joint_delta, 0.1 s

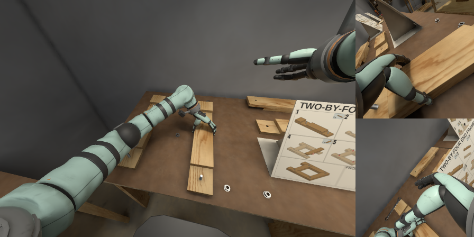R joints 122 80 -74 133 -137 99 -31, 473 -144 383, 69 60 -41, 45 -79 -42, 81, tips 13 -10 103, 18 89 104, 3 90 105. L joints 70 18 -39 57 119 -102 -12, 528 -18 40, -26 1 -97, 0 100 1, 81, tips 12 1 105, 18 -95 100, 3 -95 102. Torso joints 237. Base. Camera 149 16 505, 69 16 -71, 19 -98 -3

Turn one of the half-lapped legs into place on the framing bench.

R500500500501500500501500 L501494498483500498494489t502468499i500519505m500515502 B500500500
